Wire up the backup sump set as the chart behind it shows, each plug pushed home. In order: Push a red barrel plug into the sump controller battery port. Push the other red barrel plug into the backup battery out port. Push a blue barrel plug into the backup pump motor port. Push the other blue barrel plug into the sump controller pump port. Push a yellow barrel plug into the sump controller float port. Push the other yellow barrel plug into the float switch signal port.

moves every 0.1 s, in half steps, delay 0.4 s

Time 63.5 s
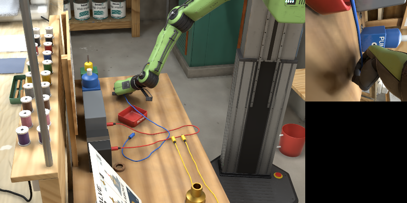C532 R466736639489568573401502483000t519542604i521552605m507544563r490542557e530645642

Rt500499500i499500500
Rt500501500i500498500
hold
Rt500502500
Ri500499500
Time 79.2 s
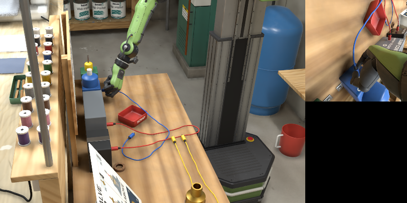C532 R447725627426566514521543412002t519535606i518559608m507546563r490543556e506624672

R485498504498502501500
R484498505
R482498506
R482498506
R482498506
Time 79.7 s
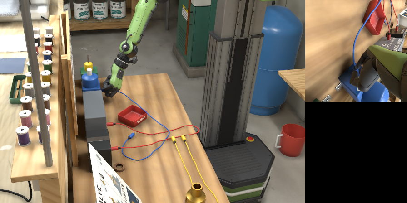C532 R447725627426566513521541411002t521535606i518558607m507546563r490543556e507624672

R482498506498500501500
hold
Rt497521487
hold
hold
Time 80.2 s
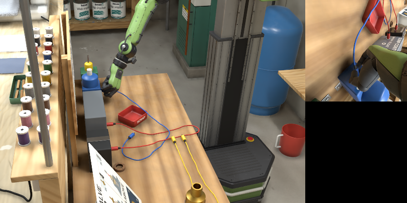C532 R445725627426566513521541411002t522535606i518558607m507546563r490543556e507625672

R495498504501502502500t498511494i502489494
R502500499t500500499i500499500
R502500499500500500500t500498500i500501500
R503500500t500497501i499503500
Rt500497500i499504500
